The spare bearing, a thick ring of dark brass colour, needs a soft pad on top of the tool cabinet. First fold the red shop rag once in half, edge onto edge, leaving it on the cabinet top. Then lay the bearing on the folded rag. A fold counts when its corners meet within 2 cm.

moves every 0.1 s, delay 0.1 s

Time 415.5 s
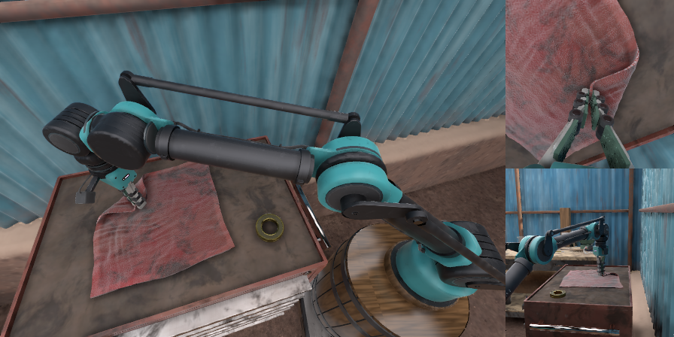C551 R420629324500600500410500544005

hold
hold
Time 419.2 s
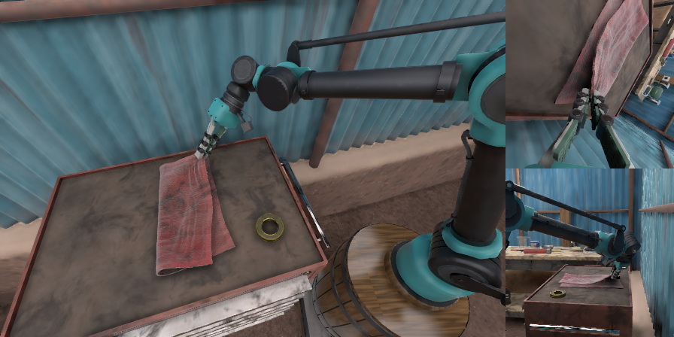C551 R462617360446572456447430452005

R503505521514493502500
R504508519516494502500
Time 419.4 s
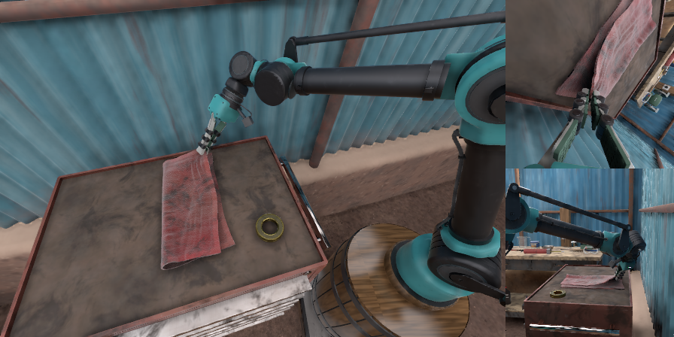C551 R462618365448575458452434442005

R505510517515494502500
R504513512510495501500
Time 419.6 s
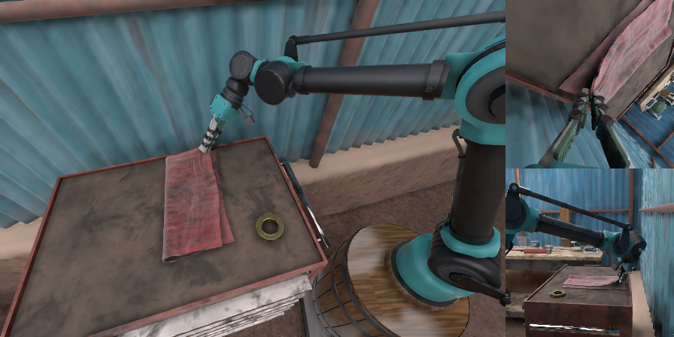C551 R463621369449578465456441432005

R503514507506497500500
R502508503
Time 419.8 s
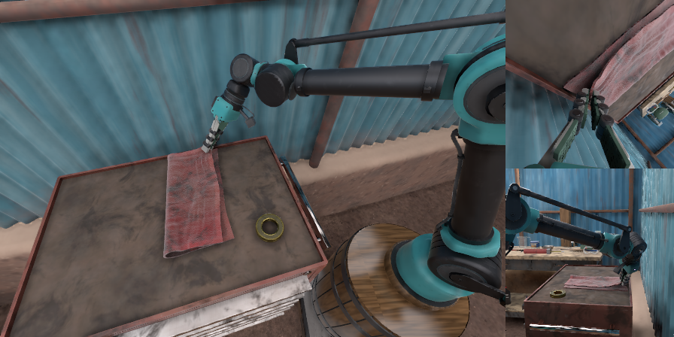C551 R463624372450580468459445427005

R501501500
hold
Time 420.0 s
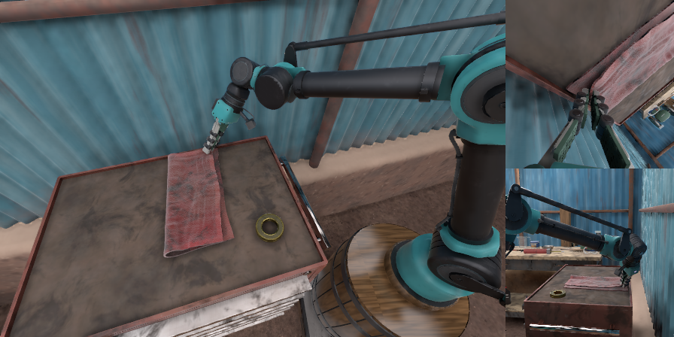C551 R463626372450581469459446426005

hold
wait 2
R505491502
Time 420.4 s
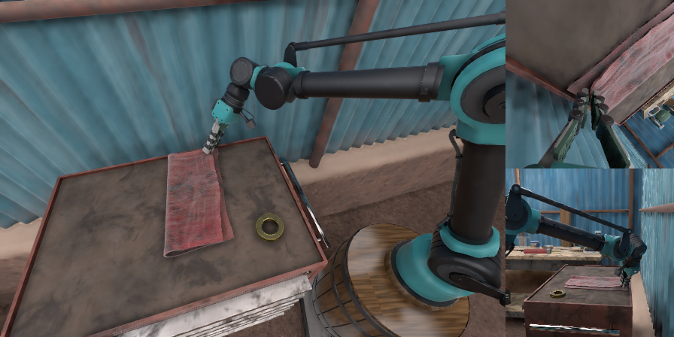C551 R463626372450581469459446426005

R509485505
R510489506
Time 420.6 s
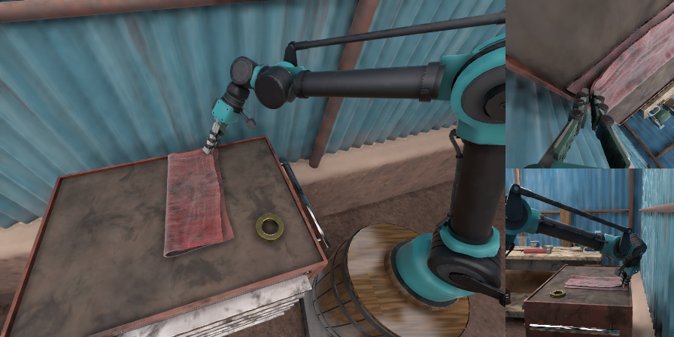C551 R464626372450581469459446426005

R510498506
R508506505
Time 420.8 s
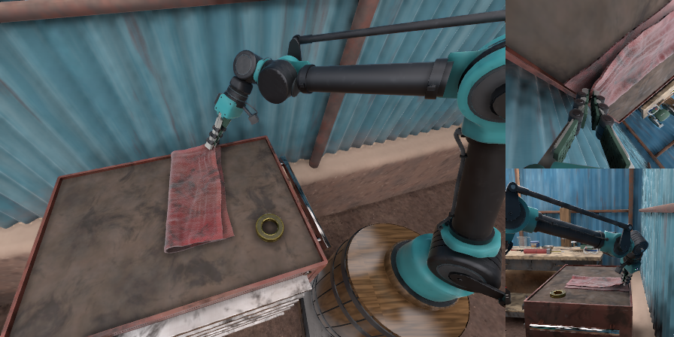C551 R466622374450581469459446427005

R506510504
R504507502
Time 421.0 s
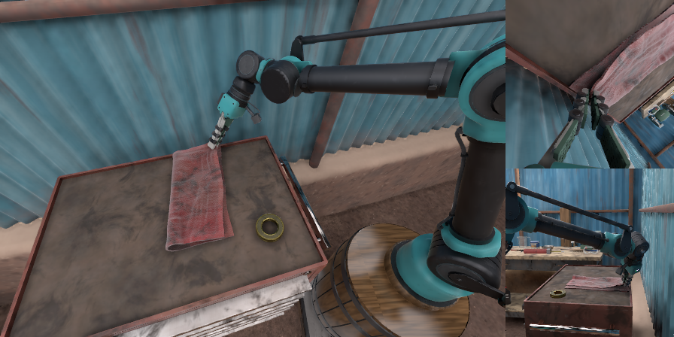C551 R468623375450581469459446427005

hold
hold
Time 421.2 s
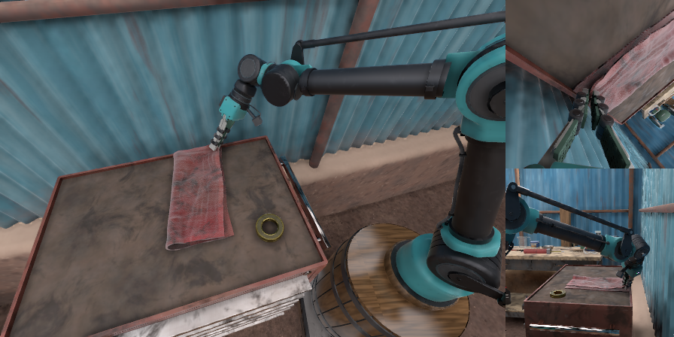C551 R468626376450581469459446427005

hold
R501497499501500500511
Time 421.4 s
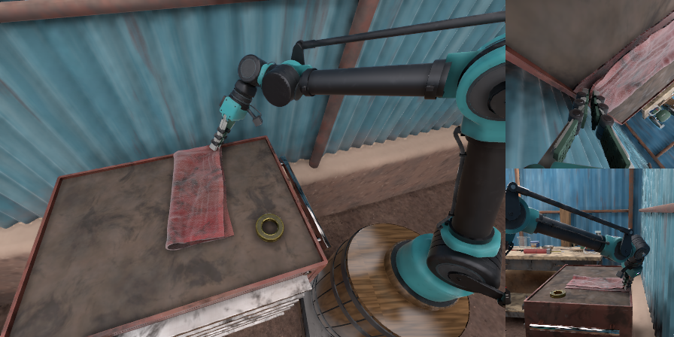C551 R469626376450581469459446427005

R502495500501500500515
R506489502
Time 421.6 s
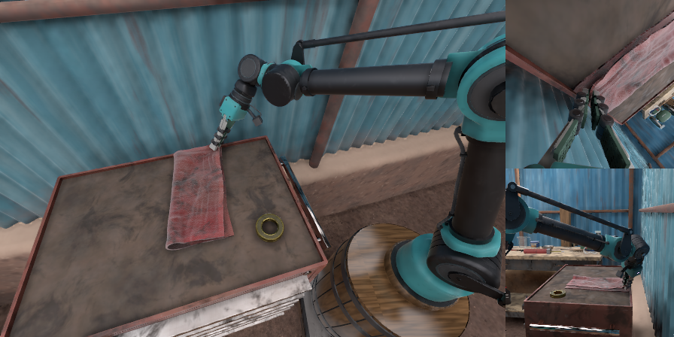C551 R469626376450581469459447426005

R510482504500501500526
R513478501499502498500
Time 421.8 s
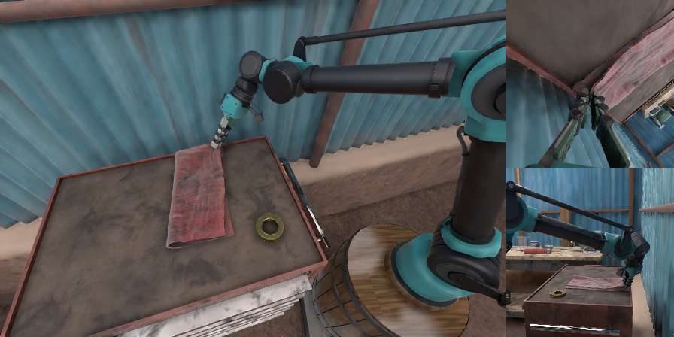C551 R470623377450581470459447426005

R513479495498505496537
R509486484498509493500
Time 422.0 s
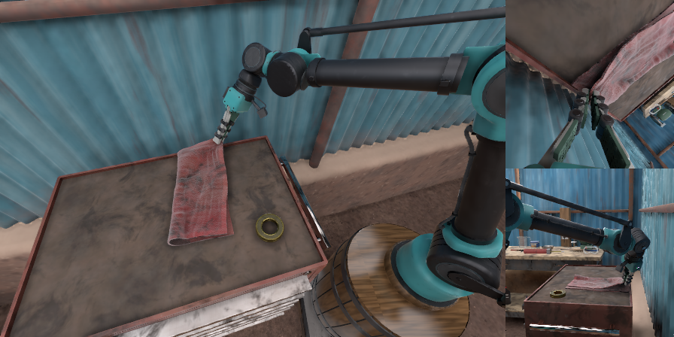C551 R473618377451582470456447428005

R505493475498511490500
R503496471498512489500
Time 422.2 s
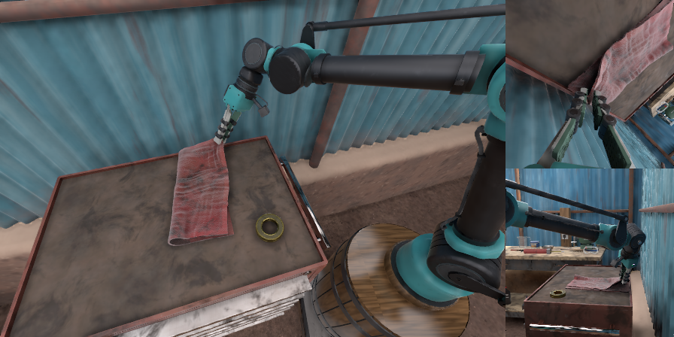C551 R474616373454584472447449433016

R503498471498513490500
R503498472498514490500
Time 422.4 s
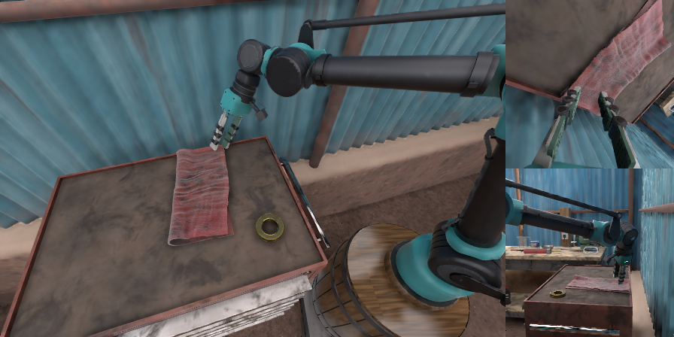C551 R475616368458587474439452437035

R503497473498514490500
R503497472498514490500
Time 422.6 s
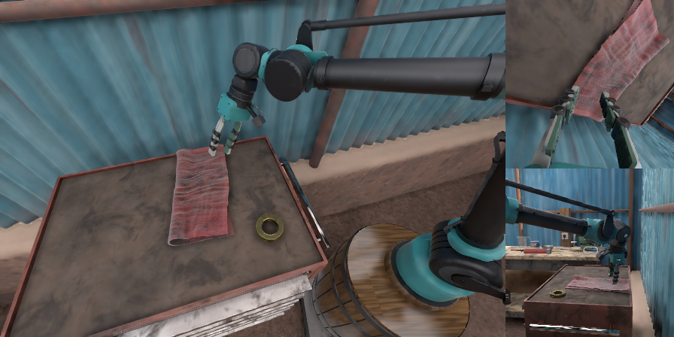C551 R475616360463590478426457447042

R503498472499514491500
R503498472499514491500
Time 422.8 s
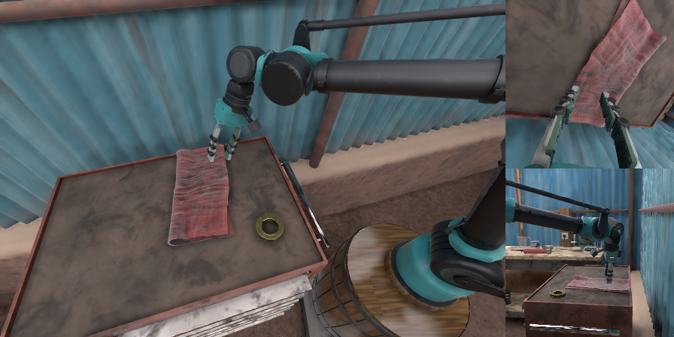C551 R476615354468593481418463456042

R503498472499514491500
R503498472500514491500
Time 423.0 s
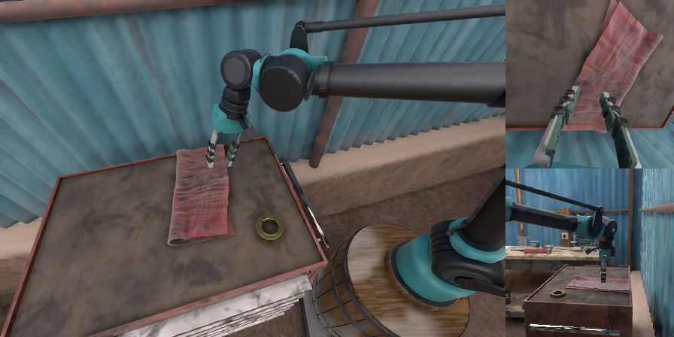C551 R476615348473595484411469466042

R503498472501514491500
R503498472501515492500
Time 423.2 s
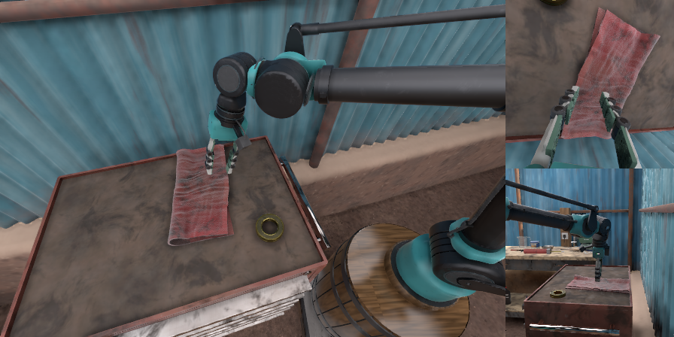C551 R477615342478597487406475476042

R503498472501515492500
R503498472501515492500
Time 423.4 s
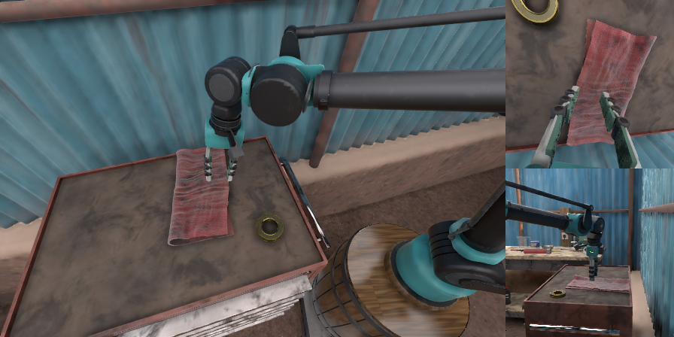C551 R477615336483598490403481487042

R503499472501515492500
R503499472502515493500
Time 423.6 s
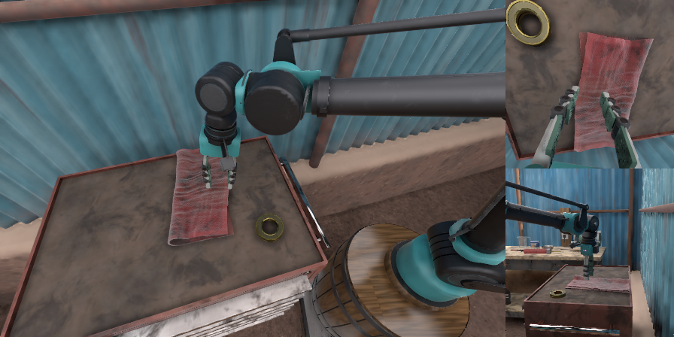C551 R477615330488599493401488499042

R503498472502515493500
R503499472502515493500
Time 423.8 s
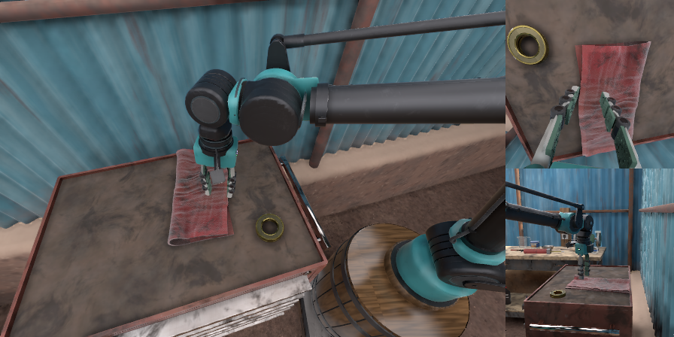C551 R478615323493600496401493510042

R503501472503514494500
R503506470502513496500
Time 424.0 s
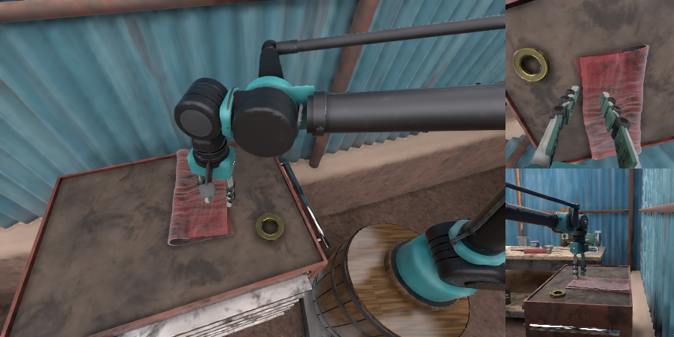C551 R478616317498600499402498522042

R503511470500512499500
R504512475500510500500
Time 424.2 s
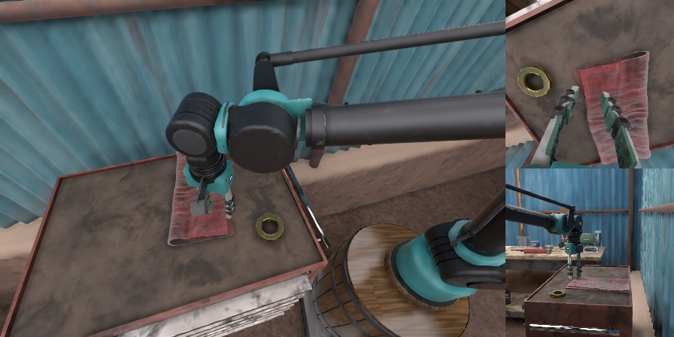C551 R479618310500600500405500531042

R503509481500507500500
R502504490499504500500
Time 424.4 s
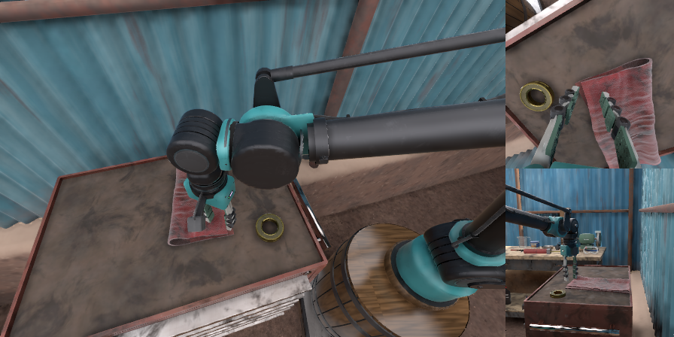C551 R479620305500600501407500538042

hold
R501498499
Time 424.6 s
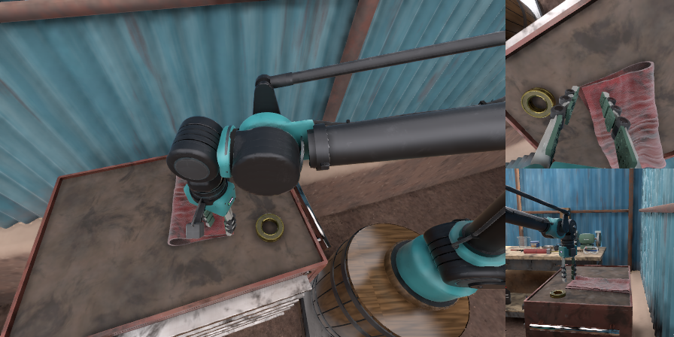C551 R480621304500600500408500540042

hold
hold
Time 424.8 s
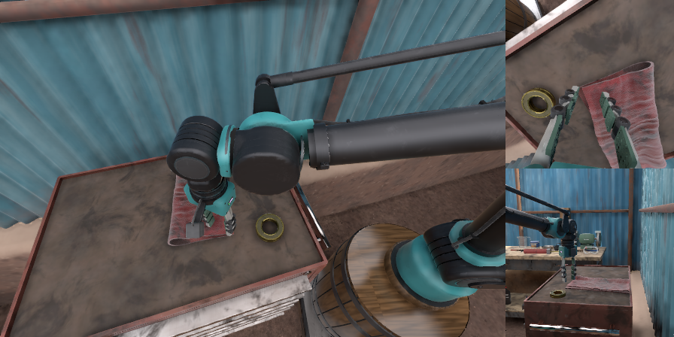C551 R480621304500600500408500540042

hold
R512498501500504500516
R525498502500508500540
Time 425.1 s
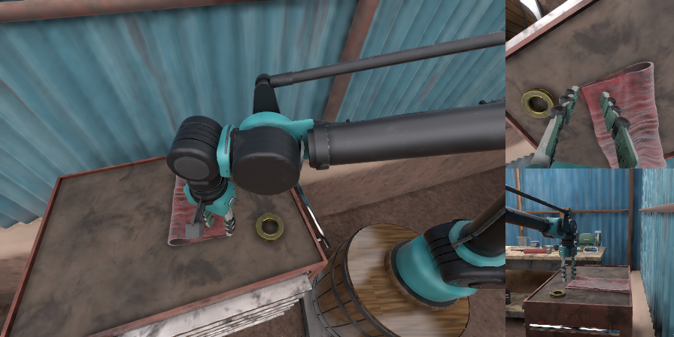C551 R480621304500600500408500540042

R537497503500513500540
R545497504500516500540
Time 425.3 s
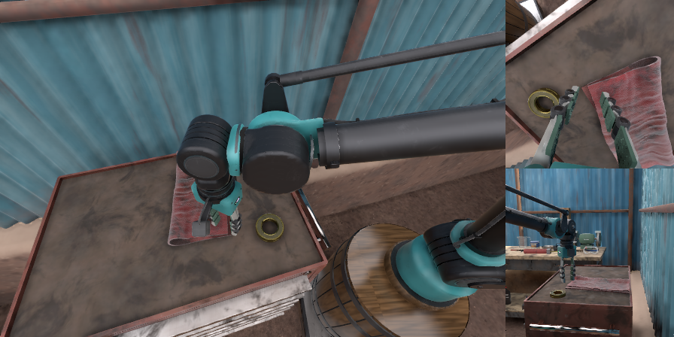C551 R483621304500600500410500544042

R546501504500515500540
R542506503500512500533
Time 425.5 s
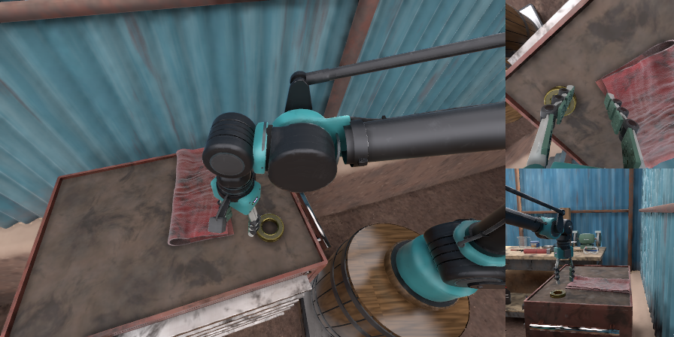C551 R494621305500600500417500556067

R533507502500509500500
R524506502500506499500
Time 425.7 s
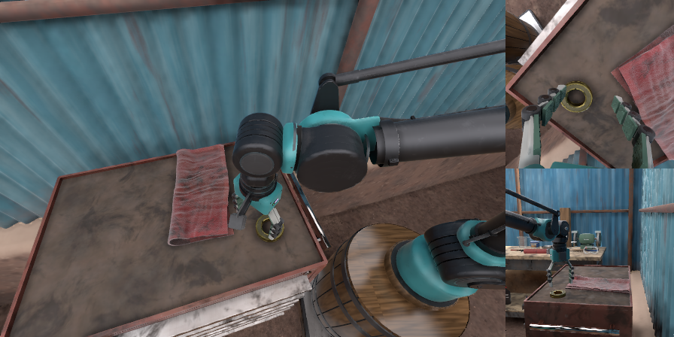C551 R504622306499600500423500564094

R512503501
hold
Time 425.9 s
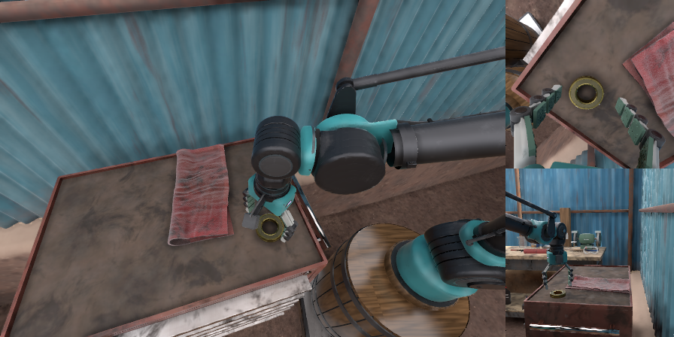C551 R508623306499600500426500567100

R501499499
hold
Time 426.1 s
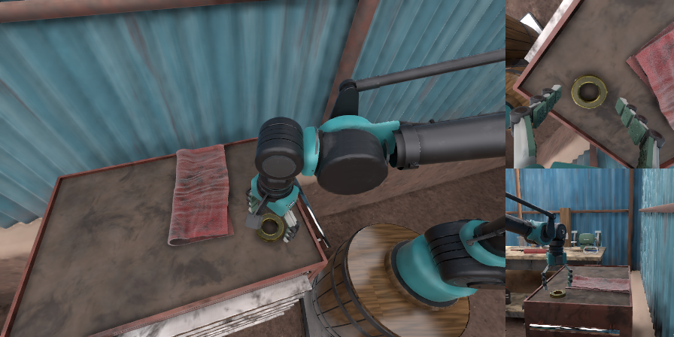C551 R510624307500600500427500568100

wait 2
R500499500
hold
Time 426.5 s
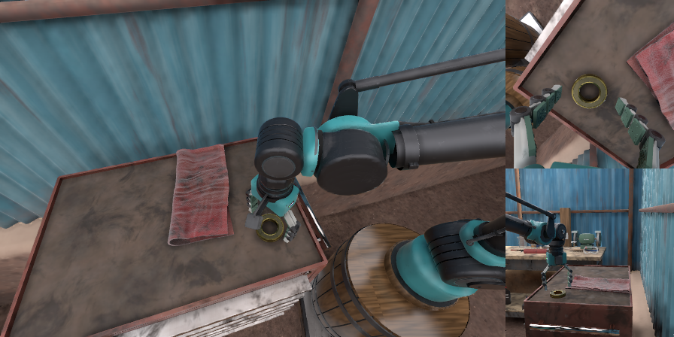C551 R510624307500600500427500568100

hold
hold
R501505499
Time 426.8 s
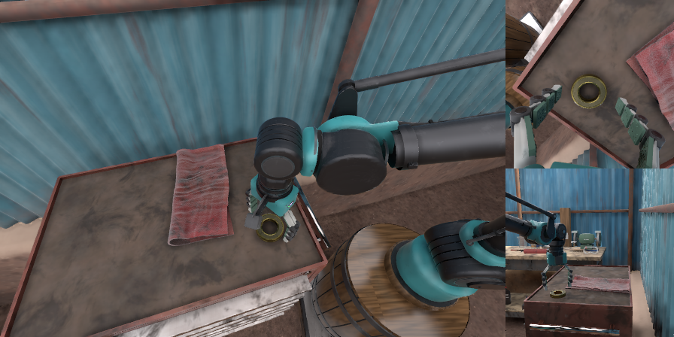C551 R510624307500600500427500568100

R502511499
R502511499
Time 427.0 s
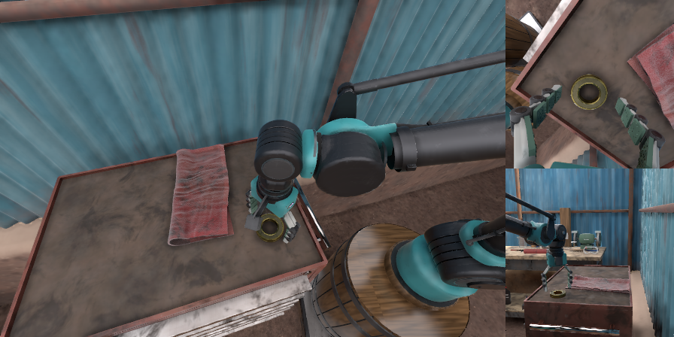C551 R510626307500600500427500568100

R502509500
R501505500
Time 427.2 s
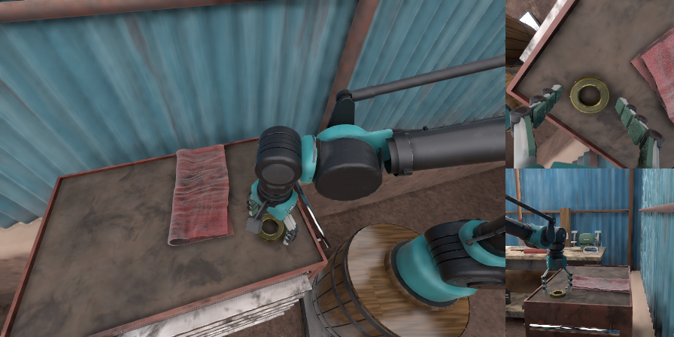C551 R510629307500600500427500568100

hold
hold
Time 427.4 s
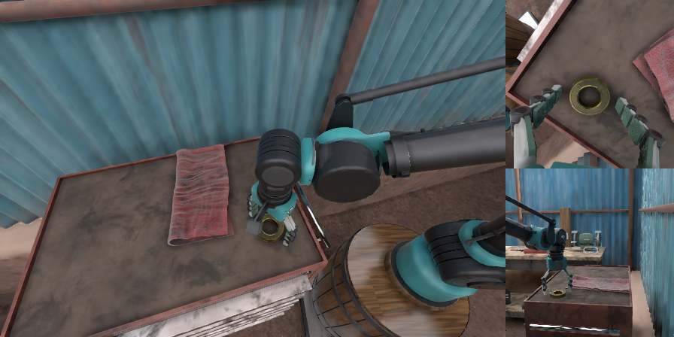C551 R510630307500600500427500568100

R501499499500500500460
R501499499500500500460
R501499500501500501460
hold
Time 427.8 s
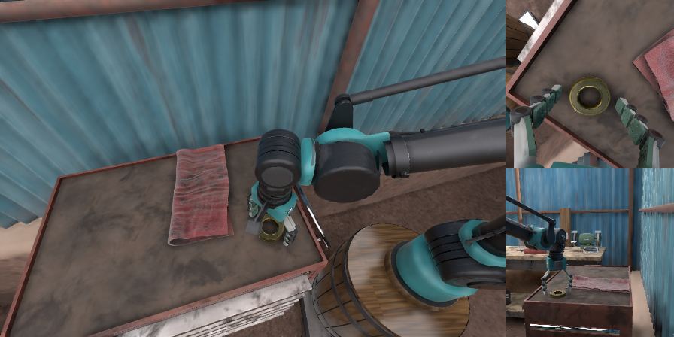C551 R510630307500600500427501568100

R501499499500500500460
R501499499500500500460
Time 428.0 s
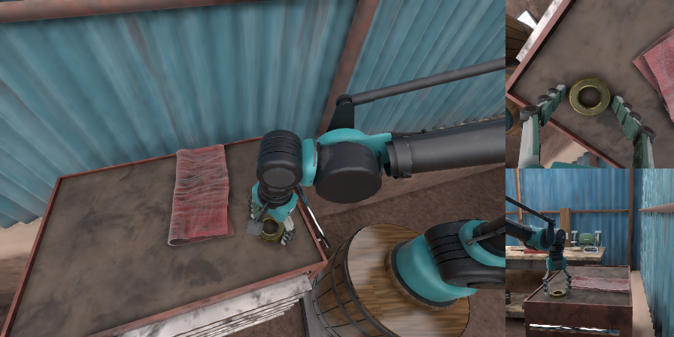C551 R510630307500600500427499568082

R501499500500500500460
R501499500500500500490
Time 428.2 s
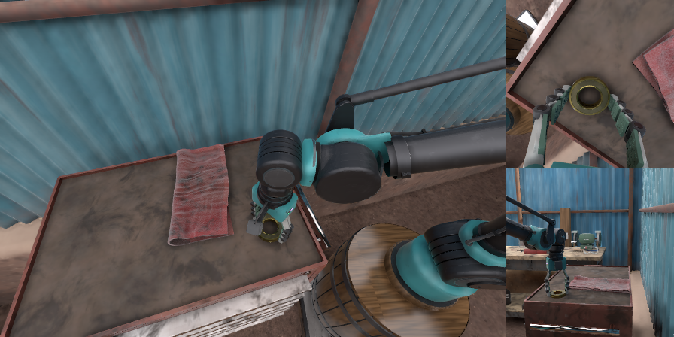C551 R510630307500600500427500568072

R501499500500500500490
R501499499500500500490
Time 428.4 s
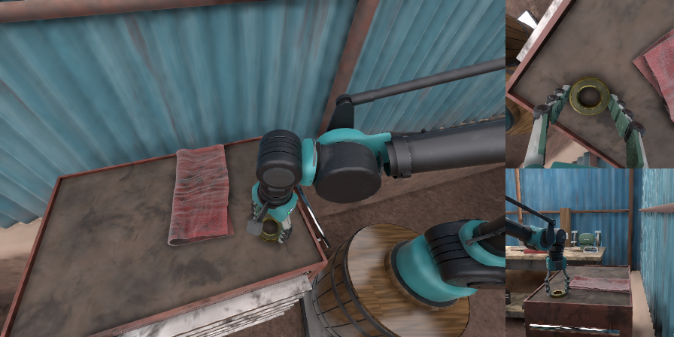C551 R510630307500600500427500568071

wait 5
R499489501
R495479504500501500500
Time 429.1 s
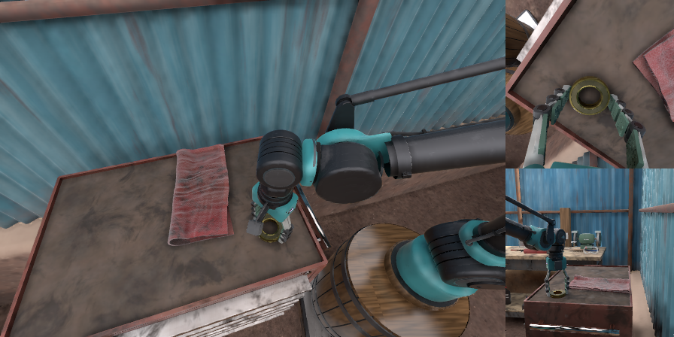C551 R510630307500600500427500568071

R484475510500504500500
R474475517500507500500
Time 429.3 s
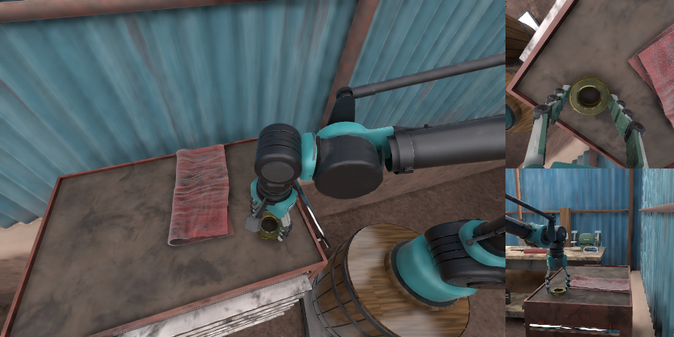C551 R509626307500600500427500568071

R466483523500509500500
R461493526500511500500
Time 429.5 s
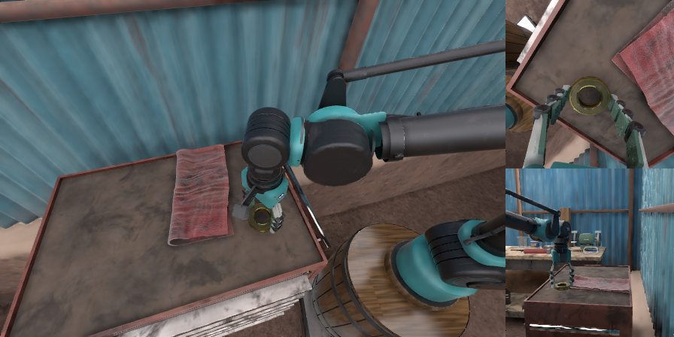C551 R503620311500600500431500572071

R460498527500512501500
R460499526501512501500
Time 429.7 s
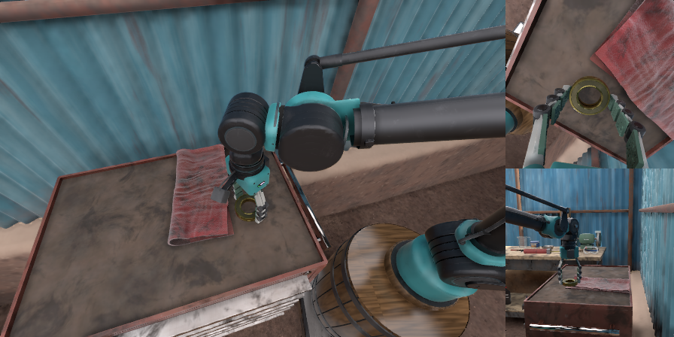C551 R494619317501600499437501578071

R460498526501512501500
R461498526501512501500
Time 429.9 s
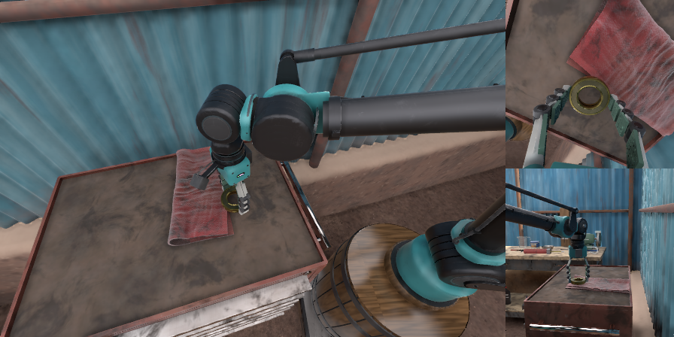C551 R485619323500600500445501583071

R463500525500511501500
R466503522500510501500
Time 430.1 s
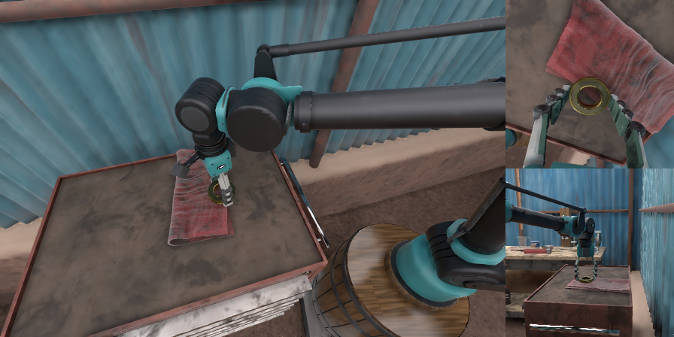C551 R476619329500600500453500588071

R474509517501507500500
R482513512501504500500
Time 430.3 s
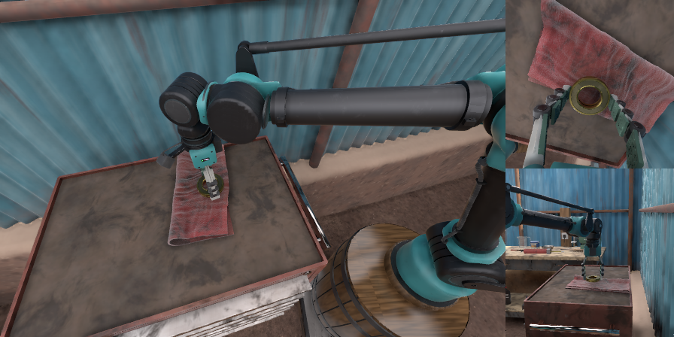C551 R470620333500600499458501591071

R490514507500502501500
R496512503500501501500
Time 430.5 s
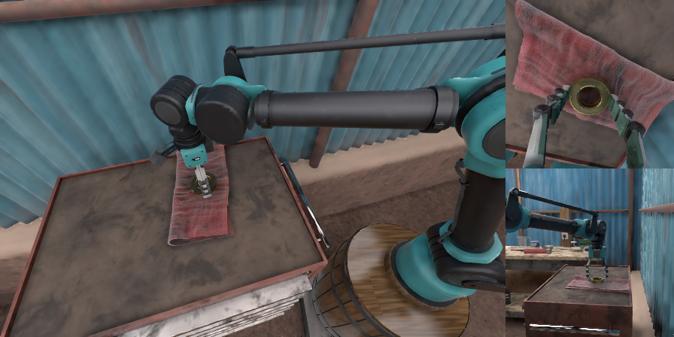C551 R464624337501600500463500593071

R500506500
hold
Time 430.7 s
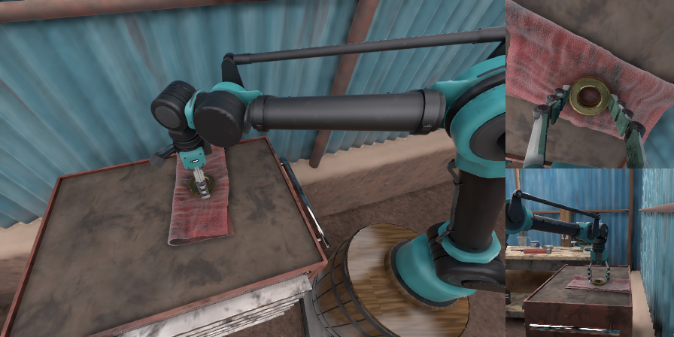C551 R462627338500600500464500593071

R501498499
hold
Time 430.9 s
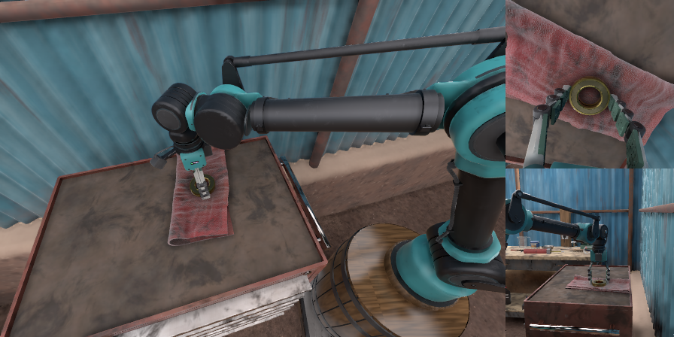C551 R462628338500600500464500593071

R501499499500500500524
hold
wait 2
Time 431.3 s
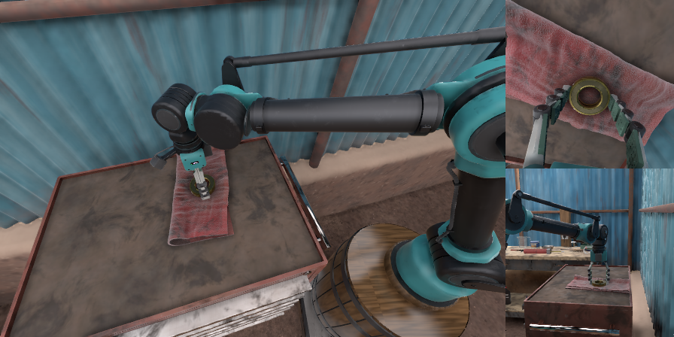C551 R462628338500600500464500593071

hold
hold
